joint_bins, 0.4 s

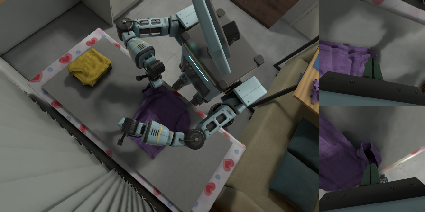R joints 100 32 -78 127 91 -100 100, 336 -101 125, -3 0 -100, -10 -99 0, 1. L joints 100 10 -82 60 83 -83 66, 603 39 64, 5 -15 -99, 29 -94 15, 2. Torso joints 472. Base. Camera 662 193 1086, -28 -16 -95, -82 55 16

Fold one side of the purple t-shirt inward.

156 88 104 113 139 129 145 0 122 149 137 153 132 140 130 1 129 128 128 128
